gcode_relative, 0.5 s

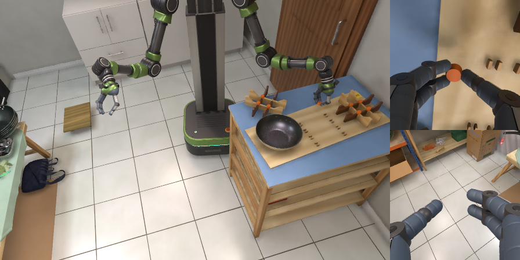R 645 -525 268, 79 -20 -57, -25 -97 0, 32, tips 0 -25 146, 12 24 147, -12 24 147. L 476 626 66, -5 -1 -100, 92 40 -5, 12, tips 0 15 145, 12 -14 147, -12 -13 147. Base. Camera 1598 -10 1206, -65 -6 -76, 1 100 -8

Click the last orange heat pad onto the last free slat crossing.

T1 G91 G1 X-0.1 Y-0.4 Z-0.1 A0.0 B0.0 C0.0 S32.1
T2 G91 G1 X-25.6 Y-101.5 Z23.3 A-0.3 B-0.1 C-12.0 S0.0
